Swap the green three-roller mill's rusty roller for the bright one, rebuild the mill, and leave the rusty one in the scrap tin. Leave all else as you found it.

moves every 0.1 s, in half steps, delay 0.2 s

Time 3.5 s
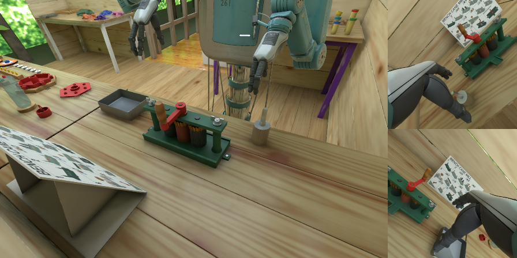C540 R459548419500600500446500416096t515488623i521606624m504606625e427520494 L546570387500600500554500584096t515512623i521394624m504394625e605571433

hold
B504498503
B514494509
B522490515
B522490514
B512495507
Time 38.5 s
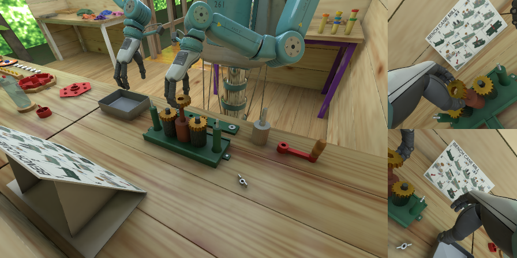C540 R441573408500600500450500413072t515503625i521590625m504590626e415499487 L484574375500600500550500587047t515487625i522424625m504424625e565553402

R535502474 L573498498500504500500e579496458
R561504453e524502428 L594508495500506500500e601498459
R577504441e537504408 L604512495500506498500e607506477
R586506435e547510402 L606512497500506498500t502462489i498524494m501514496e611508495
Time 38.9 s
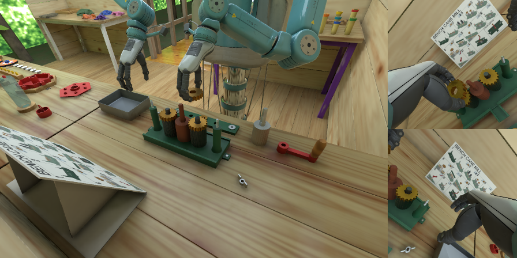C540 R446574404500600500450500413072t515503625i521590625m504590626e417499483 L496570375500600500552501585047t515487625i522424625m504424625e573552396

R589506433e554514406 L606510497502506500500e613504503
R589506432e562516410 L608510498502506500500e618496507
R587506433e568516418 L608512496500504498500e619486511
R581510438e567518428 L606510496500504498500e619478519
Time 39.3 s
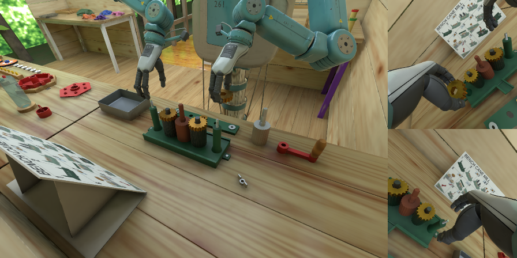C540 R464575390500600500450500413072t515503625i521590625m504590626e426501464 L518573374499600500556500583047t515486625i521424625m504424625e596553394

R573518446e566522440 L604510497500506498500e616474529
R556536458 L591510500500506500500
R536552472 L573510498500504500500
R516556487 L546518499
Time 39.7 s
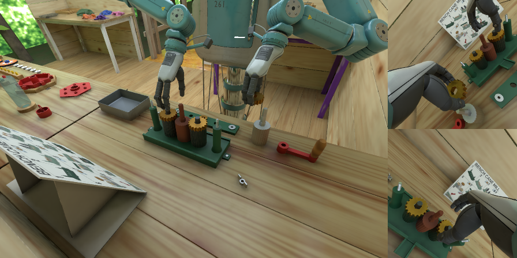C540 R479578379500600500450500413072t515503625i521590625m504590626e440504448 L538575373500600500559500581047t515486625i521424625m504424626e622549398

R503550497 L523524499
R500530500 L508518500
hold
R500500500
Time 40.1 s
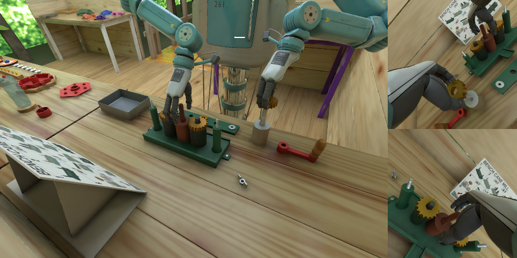C540 R483589375500600500450500413072t515503625i521590625m504590626e447512444 L549579373500600500560500580047t515486625i521424625m504424626e635544402

hold
R498502501t500501500i500497500m500497500 L500500500
R500516500t500504500i500495500m500495500 L498514500
R500532500e509514498 L496532499
R500540500i500495500m500495500e511518497 L498544500
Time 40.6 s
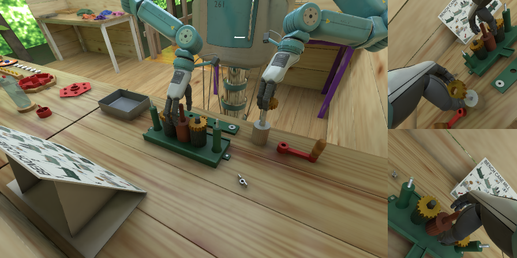C540 R483590375500600500450500413071t515503625i521590625m504590626e447513444 L549580373500600500560500580047t515486625i521424625m504424626e636544403

R500536500t500503500i500495500m500495500 L500548500
R500524502t500503500i500495500m500495500 L500548502
Rt500504500i500495500m500495500 L500544502
Ri500495500m500495500 L500534500
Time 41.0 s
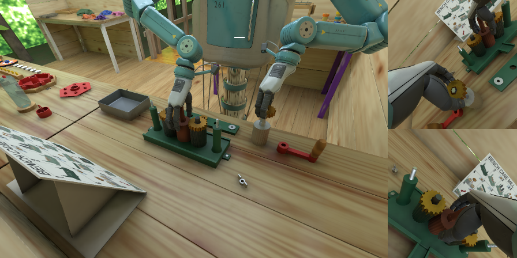C540 R483597375500600500450500413061t515507625i521583625m504584626e449517444 L549588373500600500560500580047t515486625i521424625m504424626e636546406

Rt500504500i500499500m500494500 L500526500
Rt500504500m500494500 L500522500
Rt500504500i500501500m500499500 L500520500
Rt500504500
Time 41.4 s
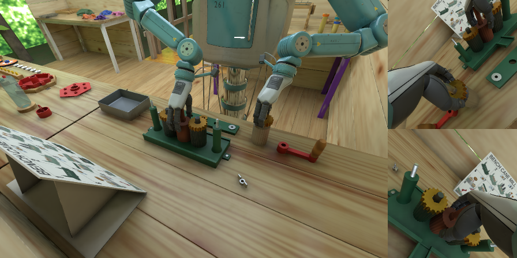C540 R483598375500600500450500413053t515511625i521579625m504578626e449518444 L549596373500600500560500580047t515486625i521424625m504424626e635549408

Rt500506500i500496500m500496499 L500502500
Rt501519497i500486498m500490497
Rt502532492i499477496m500485496
Rt503535490i499476495m500485496
Rt503536489i499475494m501483495
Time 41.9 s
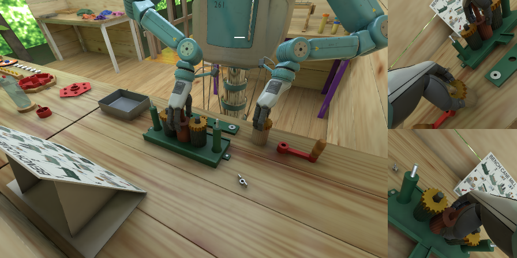C540 R483598375500600500450500413049t515514625i521580626m504578626e449518444 L549599373500600500560500580047t515486625i521424625m504424626e635550409

R500496500t503536489 L500500500t501471493i500518496m501511497
R500482500 L500502500t500490499i500506499m500504499
R500462498 Lt500501500i500499500m500499500
R501430496 Lt500501500i499498500m500498500
R502406499e479442501 L501502502t500501500i499498500m500498500
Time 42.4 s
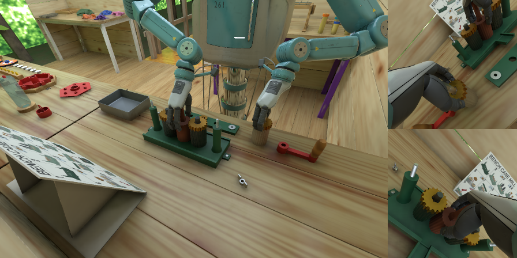C540 R483597375500600500450500413046t515516625i522578625m504576626e449518444 L549599373500600500560500580049t515488624i521424625m504424626e635550409

R500382500e480430499 Lt500501500i500498500m500497500
R500380500e484432500 Lt500504500i500494500m500495500
R500402500e487446503 L502510500t500508500i500489500m500491500
R502432500e493462502 L504516499t500505500i500492500
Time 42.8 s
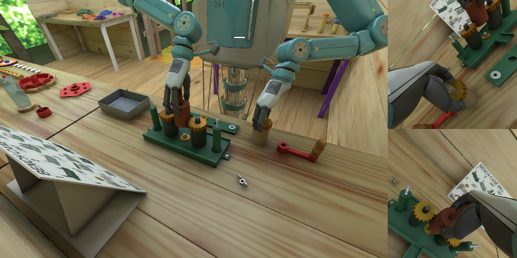C540 R483578375500600500450500413046t515516625i522577625m504575626e445508444 L549600373500600500560500580054t515490625i521421625m504421626e635549409

R500462500e495478503 L506520500t500502500
R500482500e498490501 L506520500t500499500
Re500496500 L504512499
Lt500499500
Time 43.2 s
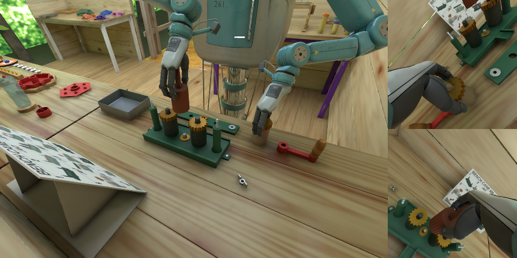C540 R483567375500600500450500413046t515516625i522577625m504575626e443500445 L549603372500600500560500580068t515495625i521412625m504413626e635550410

hold
hold
R497476503 L500502502t501496500i501504500m500505500
R489464510 L500504502
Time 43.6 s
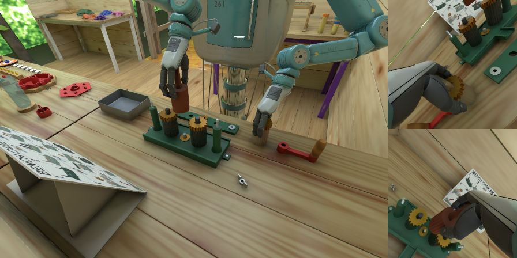C540 R483567375500600500450500413046t515516625i522577625m504575626e443500445 L550604372500600500560500580067t515495625i521412625m504412626e635550411

R473464526e472476522 Lt500496500i500505500m500505500
R455480547e455482538 Lt500496500i500505500m500505500
R435488562e437486561 Lt500496500i500505500m500505500
R422492573e434488574 Lt500496500i500505500m500505500
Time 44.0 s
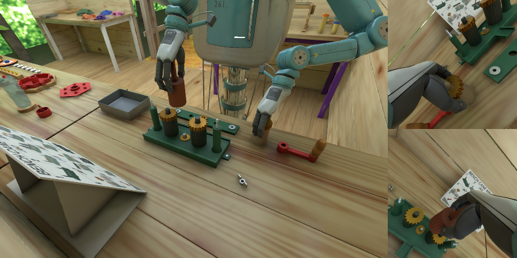C540 R480563379500600500450500413046t515516625i522577625m504575626e440497447 L550605372500600500560500580059t515491625i521417625m504417626e635550411

R417494578e430490590 Lt500496500i500505500m500506500
R418494581e437494598 Lt500501500i500505500m500506500
R419494579e443490603 Li500500499m500506500
R419492579e455492604 Lt500493499i500504499m500502499
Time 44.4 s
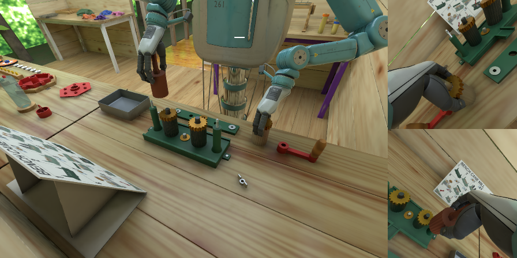C540 R463563394500600499450500413046t515516625i522577625m504575626e426495463 L550605372500600500560500580050t515487625i521421626m504424626e635550411

R419494579e462492612 Lt501477497i499513498m501505498
R419494579e471494616 Lt503465492i499522496m501511496
R419494579e480500623 Lt503464491i499524495m501513496
R419494579e489502625 Lt503463490i499526494m500515496
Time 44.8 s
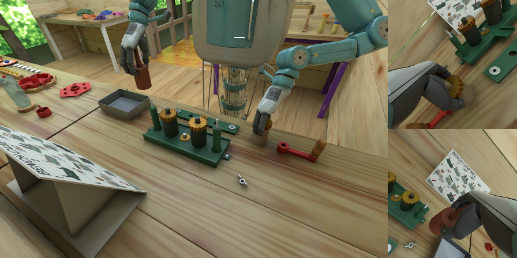C540 R448563409500600500450500413045t515516625i522577625m504575626e416495486 L550605372500600500560500580048t515486624i521422625m504425626e635550411

R419498577e501506620
R423508576e510512608 L502496500
R435526564 L502480500t503463489
R448546551 L502456500
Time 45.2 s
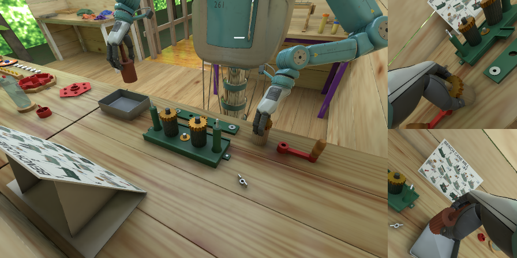C540 R429564427500600500450500413045t515516625i522577625m504575626e414496512 L549604372500600500560500580046t515485625i521424625m503426626e635550411

R467570533t504537489m501485496 L499418498
R481584520 L497388497e505466464
R494576509 L496366499e500464459
R501552502 L494368500e488472456
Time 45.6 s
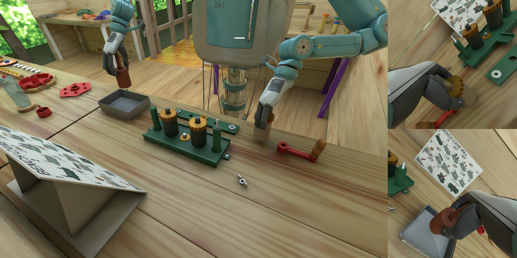C540 R418577437500600500450500413046t515516625i522577625m504575626e416500525 L550595373500600501560499580046t515485625i521424626m503426626e636548409

R504522501 L479384501e466490452
R501502502 L462402503e438506452
L435420502500496500500e407522450
L415442503500492500500e382528452
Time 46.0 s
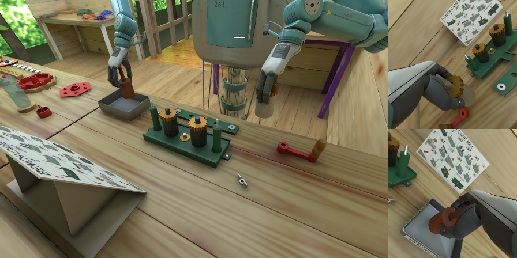C540 R418588437500600500450500413046t516515625i522577625m504575626e415503520 L547572373500600500560500580046t515485625i521424626m503426626e634543400

L400464504500492500500e371528462
L394480504500494500500e372520474
L390486504498494500500e378512484
L389488505498492501500e383502491
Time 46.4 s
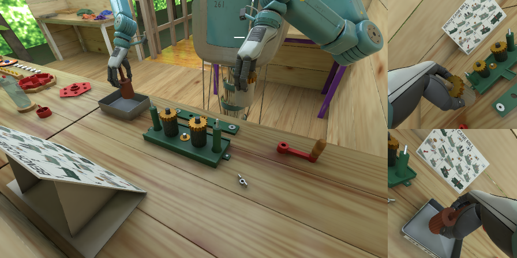C540 R418588437500600500450500413046t516515625i522577625m504575626e415502520 L529563373500600501556499583045t515485625i521424626m503426626e610548392

L389488505500492502500e391494498
L392488504500494502500e396486503
L396490505500494502500e408474498
L402494504500494502500e421456486
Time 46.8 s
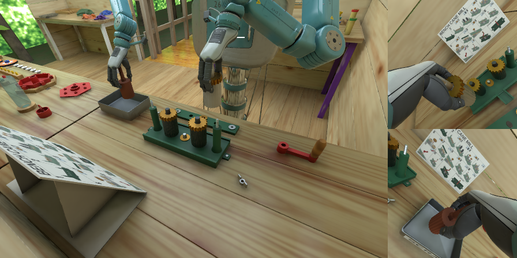C540 R418588437500600500450500413046t516515625i522577625m504575626e415502520 L505563374501600501552499586045t515485625i521424626m503426626e585549390

L423506503e446460486
L448520502500496502500e467480498
L475534502500498502500e490504508
L492532500e502512509
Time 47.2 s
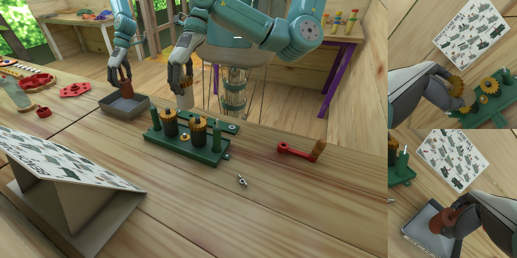C540 R418588437500600500450500413046t516515625i522577625m504575626e415502520 L486565375501600500549499587045t515485625i521424626m503426626e568542389

L500518500e507510504
Le504502499
hold
hold
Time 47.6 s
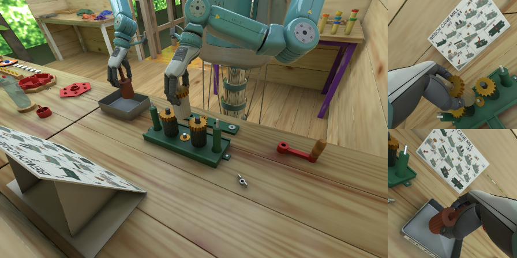C540 R418588437500600500450500413046t516515625i522577625m504575626e415503520 L484572374500600500548500588045t515485625i521423626m503426626e567544391

hold
Rt502537489
R503492503
hold
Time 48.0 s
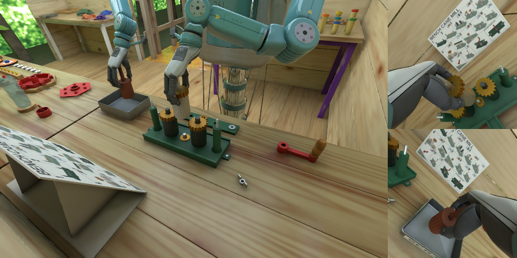C540 R418588437500600500450500413046t516515625i522577625m504575626e415503520 L484572374500600500548500588045t515485625i521423626m503426626e567544391

hold
hold
R502504500 L503506503501500504500
R502520500 L505524503500498508500
R504540501 L505540503500498506500
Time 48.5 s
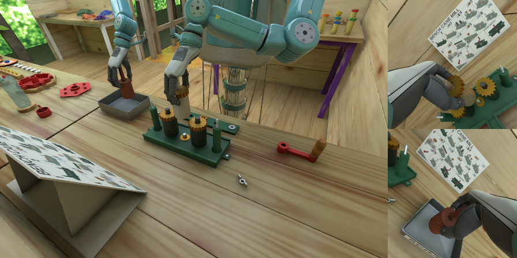C540 R418588437500600500450500413046t516515625i522577625m504575626e415503520 L484572374500600500548500588045t515485625i521423626m503426626e567544391

R502548500 L501544502e514516510
R501542502 L501546502e510514511
R501526502 L501546502e508514510
R503514503 L501538502e506510510
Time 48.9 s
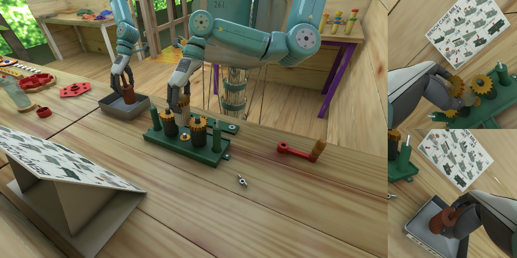C540 R418597437500600500450500413046t516515625i522577625m504575626e415506516 L484581375496600501548501588045t515485625i521424626m503426626e570548393

R501510502 L501528502e504508507
R502502500 L502520500e503506505
L502516500e503504505
R501492502 L502512500e501504504
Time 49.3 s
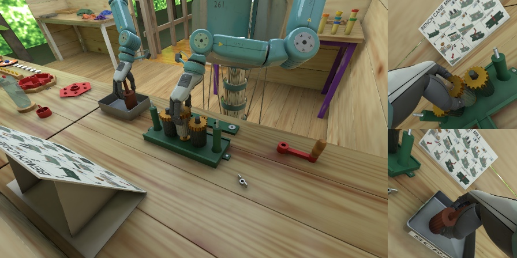C540 R418603437500600500450500413046t516515625i522577625m504575626e415509514 L484592375497600501548501588045t515485625i521424626m503426626e571551395

L501510502e501504504
L501502502e502502500
Le500498498
L501490502
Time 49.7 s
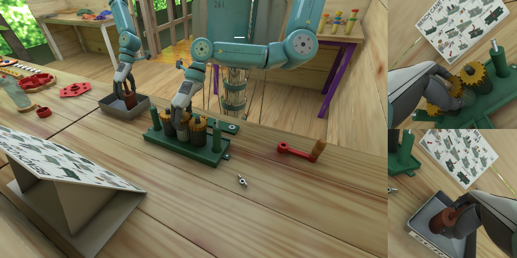C540 R418603437500600500450500413046t516515625i522577625m504575626e415509513 L484597375497600501547501588045t515485625i521424626m503426626e572552397

hold
R502500500t501529493i498481496m501489497 L501502502t502471494i499519496m501510497
Rt500510499i499494499m500496499 Lt501490499i500507499m500504499
R501500502t500499500i500501500m500501500 Lt500501500i500499500m500499500
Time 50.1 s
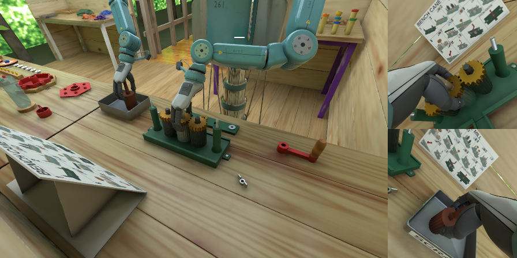C540 R418604437500600500450500413046t516515625i522577625m504575626e415509513 L484598375496600500547501588046t515485625i521424626m503426626e572552397

Ri501501500m500501500 L502502500t500501500i500499500m500499500
Rt500498500i500502500m500502500 Lt500502500i500498500m500498500
Rt500498500i500502500m500502500 Li500498500m500498500
R501498502t500494500i500505500m500505500 L501500502t501505500i500495500m500494500
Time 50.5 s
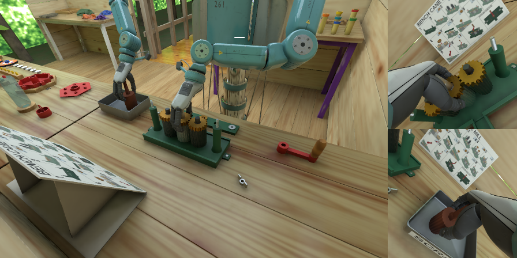C540 R418604437500600500450500413050t516513625i522579626m504577626e415509513 L484598375496600500548502588050t515488625i521421626m503424626e572552397

R500482502t500492499i500511499m500511499 L502486500t500507499i500490499m501489499
R500458500t500489500i499514500m500515499 L502466500t500511499i500487499m501486499
R500430500t500493500i499509500m500510499 L500440500t500507500i500492500e497480481
R500408500i499502500m500504500 L500424500t500504500m501495500
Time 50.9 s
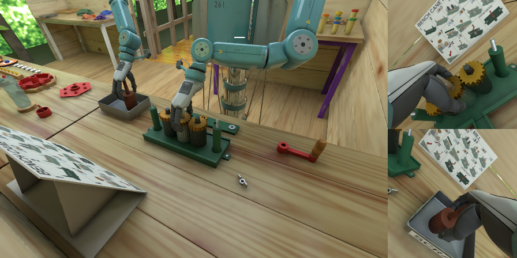C540 R418602438500600500450500413060t516509625i522585626m504582626e415509514 L484597375496600501548501588059t515491625i521416626m503418626e572552397

R502402500 L500416500
R504412499i500498500 L504422501
R516434494 L514440503
R533458490e498486493 L525460506
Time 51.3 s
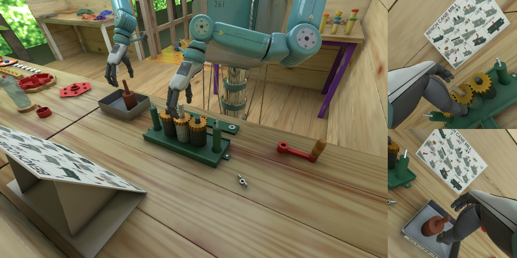C540 R419582438500600500450500413075t516502625i521592625m504592626e415502522 L484580375496600500548502588075t515498624i521408626m504408625e570548393

R560480482 L544480513500502498500
R580494475 L559496521
R596502470 L576506525500502498500e565512496
R603504468 L585508530501502496500
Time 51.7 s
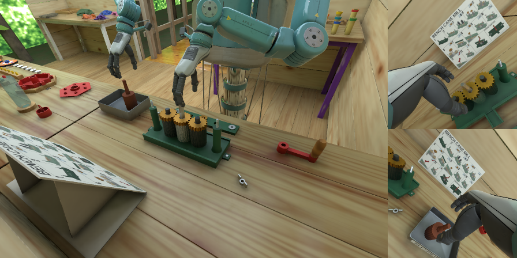C540 R428575435500600500450500413075t516502625i521592625m504592626e415499521 L491573377496600500548501588075t515498624i521408626m504408625e573547391

R605504468 L589510530
R605504468e508516386 L590512529499502496500
R603508468e517520383 L584520527
R600514469e529528384 L576532525501502496500
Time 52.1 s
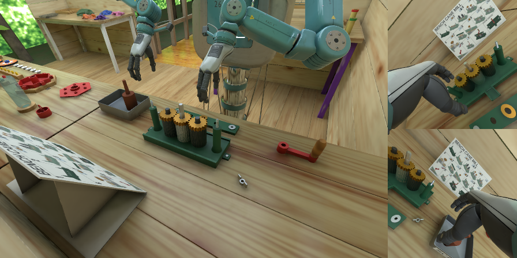C540 R446575429500600500450500413075t516502625i521592625m504592626e413502503 L507574383498600500549501587075t515498624i521408626m504408625e589550390

R589530475e536538398 L563548522
R571548481 L548562516
R547572485 L530578512
R529588491 L515588506e531510524
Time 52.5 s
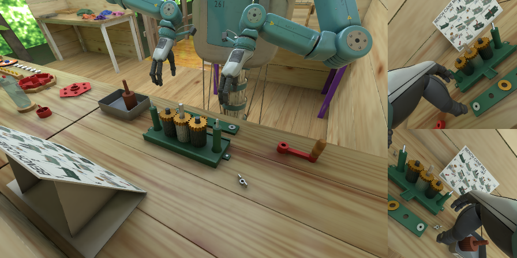C540 R467579423500600500450500413075t516502625i521592625m504592626e419507479 L523581388500600500550500586075t515498624i521408626m504408625e605551393

R513600497e527558484 L505592503e517512521
R504598499e523552491 L502586500
R500580500t499501500 L500568500
R500556500 L500546500
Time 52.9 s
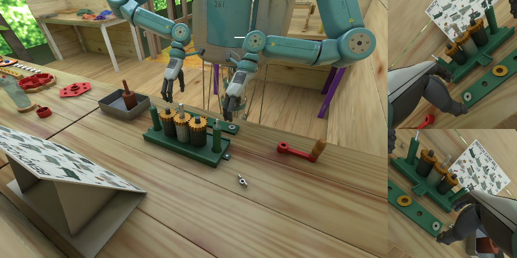C540 R474599420500600500450500413075t516502625i521592625m504592626e426520471 L528601389500600500550500586075t515498624i521408626m504408625e613554398

R500528500 L500522500
R500510502 L500506500
hold
L500500500
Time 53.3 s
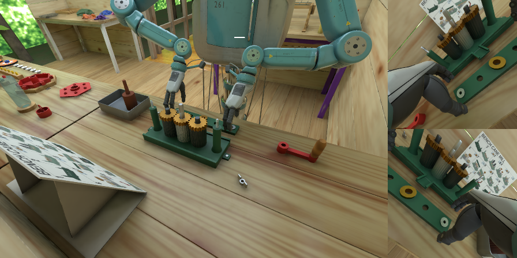C540 R475609420500600500450500413074t515502625i521592625m504592626e429527471 L528609389500600500550500586075t515498624i521408626m504408625e613556401

hold
hold
R499500498
hold
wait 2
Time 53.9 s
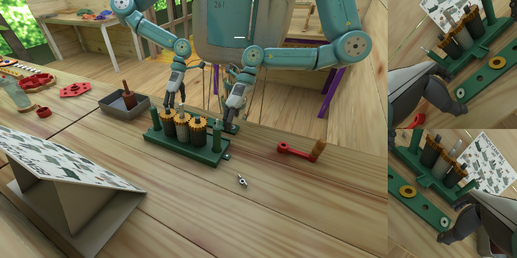C540 R474610420500600500450500413074t515502625i521592625m504592626e428527471 L528609389500600500550500586075t515498624i521408626m504408625e613556401

R500516500t500503500i500495500m500495500 L500516500t500494500i500503500m500505500
R500532500 L500534500
R500540500t500503500m500495500e514518495 L500540502t500494500i500503500m500505500
R500536500t500503500i500495500m500495500 L500536500t500495500i500503500m500505500
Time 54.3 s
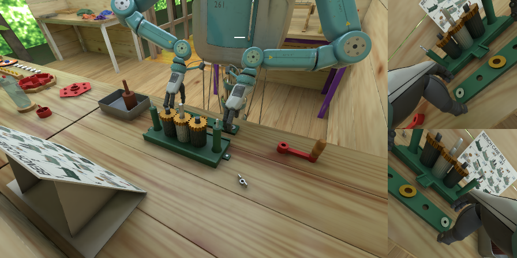C540 R474612420500600500450500413071t515503625i521589625m504590626e429528471 L528612389500600500550500586071t515496624i521410626m504411625e613556402

R502522500t500503500i500495500m500495500 L500522500t500495500i500503500m500505500
R500508500t500503500i500495500m500495500 Lt500495500i500504500m500505500
Rt500503500i500495500m500495500 L500500500t500495500i500504500m500505500
Rt500504500i500495500m500495500 Lt500496500i500504500m500505500
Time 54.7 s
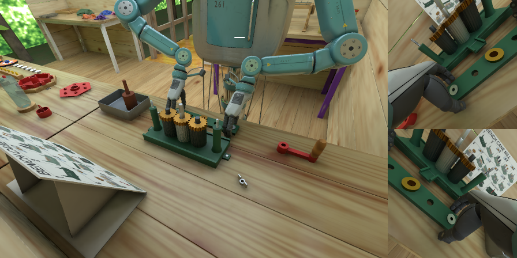C540 R474618420500600500450500413062t515507625i521583625m504583626e431531470 L528618389500600500550500586060t515490624i521413626m504417625e613558404

Ri500495500m500495500 Lt500496500i500504500m500505500
Rt500504500i500495500m500494500 Lt500496500i500504500m500505500
Rt500504500i500495500m500494500 Lt500496500i500504500m500505500
Rt500504500i500499500m500498500 Li500505500m500500499
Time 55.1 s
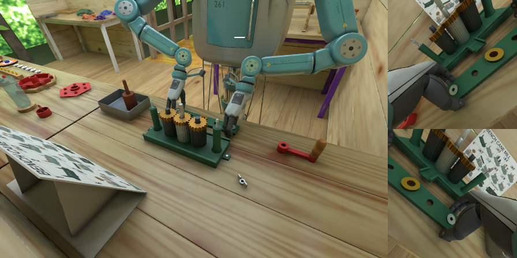C540 R474618420500600500450500413052t515510625i521578625m504578626e431531470 L528618389500600500550500586050t515485624i521418626m504422626e613558404

Rt500505500m500500499 Lt500501500i500505500
Rt500505500i500501500 Li500506500
Rt500505500 Lt500496500i500504500m500502500
Rt500505499i500495499m500497499 Lt501482497i499511498m500507499
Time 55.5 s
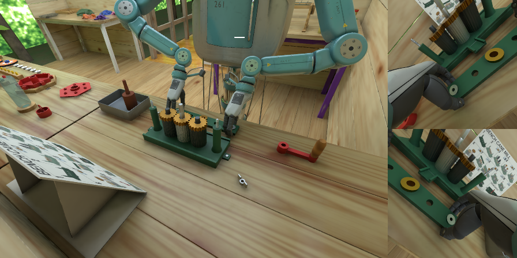C540 R474618420500600500450500413047t515515625i521577626m504576626e431531470 L528618389500600500550500586047t515484624i521423626m504422625e613558404

Rt501517497i500487498m500492499 Lt502470493i499519495m500510498
R500500500t502528492i499479495m500488497 Lt503468491i499522494m500511497
Rt503532491i499478495m500488497 L500500500t503468490i499523494m500513497
R502496500t503533490i499477494m500487496 L500496500
R500480500t503532491 L500482500
R500460500 L500460500
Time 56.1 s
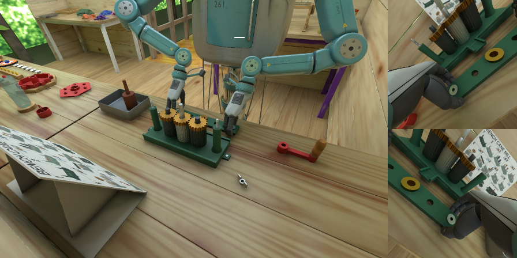C540 R474618420500600500450500413042t515518624i521575625m504575625e431531470 L528618389500600500550500586042t515481624i521425625m504424625e613558404

R498428500e480460499 L499428498e501484480
R500402500e476448498 L500402500e499480473
R500392500e475442500 L498390500e495478472
R500392500e479442501 L500390500e489480470
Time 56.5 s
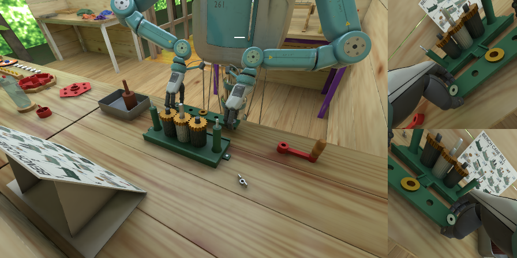C540 R474608420500600500450500413042t515518624i521574625m504575625e429527471 L528608389500600500550500586042t515481624i520425625m504424625e613556402

R499392498e482440500 L499392498e481480468
R496396493e484440500 L496396493e473480468
R488408481e488442499 L488406481e467478467
R480424466e492448500 L482422467e463476466
